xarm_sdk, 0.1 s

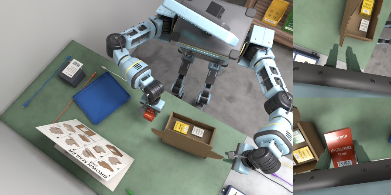R 543 -137 129, 16 -3 -99, -11 -99 1, 50. L 642 267 226, -4 -40 -92, -100 -2 6, 20. Base. Camera 908 50 1232, -36 -20 -91, -40 92 -5
right.set_servo_cartesian([543.4, -137.4, 129.0, 179.2, -9.3, -6.0])
right.set_gripper_position(383)
left.set_servo_cartesian([642.5, 267.1, 226.1, 176.5, -23.2, -87.5])
left.set_gripper_position(155)
base.move(0.0, 0.0, 0.0)

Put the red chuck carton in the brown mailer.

right.set_servo_cartesian([555.5, -79.4, 129.7, 179.5, -9.5, -0.1])
right.set_gripper_position(368)
left.set_servo_cartesian([642.2, 267.2, 226.3, 176.5, -23.2, -87.4])
base.move(-0.1, -0.1, 0.0)
